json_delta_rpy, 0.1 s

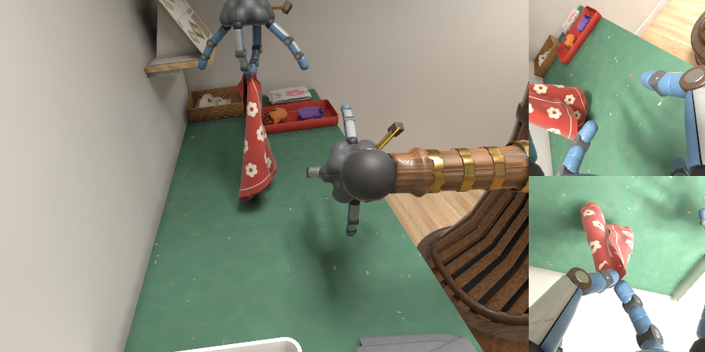R 864 17 403, 6 12 -99, 41 90 14, 0, tips 0 -10 179, 141 0 160, -1 9 176, -140 0 160. L 672 241 210, -13 -86 -50, -99 15 0, 90, tips 0 55 179, 139 0 161, 0 -55 179, -140 0 160. Base. Camera 867 926 644, 0 -85 -52, -99 7 -10

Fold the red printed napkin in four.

{"right": {"position": {"x": -6.1, "y": 0.0, "z": -4.1}}}
